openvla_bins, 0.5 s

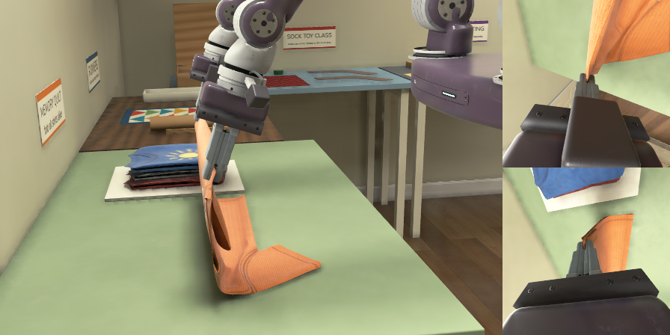R -107 -110 1332, -30 93 23, 95 26 19, 4. L -56 6 916, -30 93 20, 95 27 18, 4. Base. Camera 456, -3 -96 -27

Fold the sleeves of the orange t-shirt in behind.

121 134 129 128 128 128 0 120 135 129 128 128 128 6 128 128 128
